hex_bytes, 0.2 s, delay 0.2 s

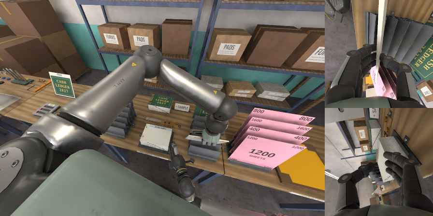R 68 699 282, -21 25 95, 5 97 -24, 24, tips 0 -19 138, 23 19 145, 0 22 146, -23 24 148. L 248 559 271, 21 96 19, 18 -23 96, 0, tips 0 9 142, 23 -9 147, 0 -9 146, -23 -9 147. Base. Camera 820, 0 75 66, 100 0 0

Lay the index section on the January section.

7F4803800800800800C5C8007D682A80080080080080080080080080082E8117BB80A800809FFF800800800800800800800800800800800800800800800
